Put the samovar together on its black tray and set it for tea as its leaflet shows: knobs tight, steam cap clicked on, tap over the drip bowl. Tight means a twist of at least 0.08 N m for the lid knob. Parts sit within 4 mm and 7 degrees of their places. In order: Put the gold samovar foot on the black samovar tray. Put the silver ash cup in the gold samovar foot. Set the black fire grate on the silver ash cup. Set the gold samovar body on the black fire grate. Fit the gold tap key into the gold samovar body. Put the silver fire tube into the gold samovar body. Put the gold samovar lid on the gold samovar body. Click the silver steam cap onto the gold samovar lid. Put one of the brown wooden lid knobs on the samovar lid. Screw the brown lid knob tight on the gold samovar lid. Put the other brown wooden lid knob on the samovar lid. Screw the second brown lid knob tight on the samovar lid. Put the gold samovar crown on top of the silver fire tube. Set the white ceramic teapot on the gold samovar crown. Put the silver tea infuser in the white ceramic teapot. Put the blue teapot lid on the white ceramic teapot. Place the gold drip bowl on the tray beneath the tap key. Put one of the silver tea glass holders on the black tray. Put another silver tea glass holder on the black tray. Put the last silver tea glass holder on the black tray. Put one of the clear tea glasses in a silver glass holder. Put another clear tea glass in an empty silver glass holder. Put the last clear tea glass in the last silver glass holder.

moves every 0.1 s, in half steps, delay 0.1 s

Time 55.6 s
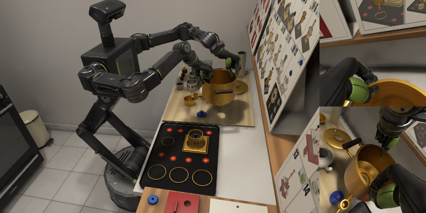C534 R538641506499600500597501522000t514544623i519555624m506555624r490543556l478542551e461607446 L579642517508594467403500476000t514459624i523449626m506449624r490458556l478458551e524606600

B501497495
Ri498481491 B502489481
B503478463
R492492488503500499500i497483492 B505470450
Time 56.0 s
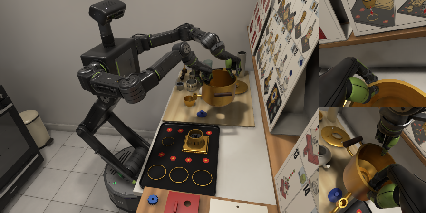C534 R534641497499600499599501517000t517543623i526555625m506555624r490543556l478542551e454608439 L576642506506594466402500482000t515460624i523449626m507449624r490457556l478458551e526605589

Ri494485493 B505467445
B505469449
B504477462
R499490517i495483492 B502489481
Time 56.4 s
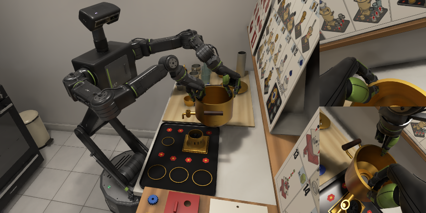C534 R520641464500600501600500502000t515543623i524555625m506555624r490543556l478542551e434608422 L562642466502594466400501496000t515459624i524449626m507449624r490457556l478458551e526605561

hold
Ri496482491m499482489
hold
Ri497481490
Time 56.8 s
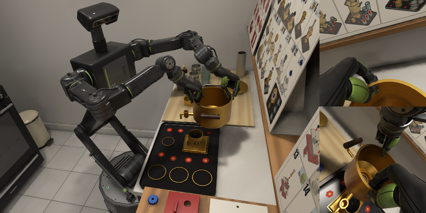C534 R521641467500600500600500502000t514543623i521555625m505555624r490543556l478542551e433608422 L563642469501594465400500497000t515459624i524449626m507449624r490457556l478458551e526605560

hold
hold
Ri493486494 L497492503500500500500
hold
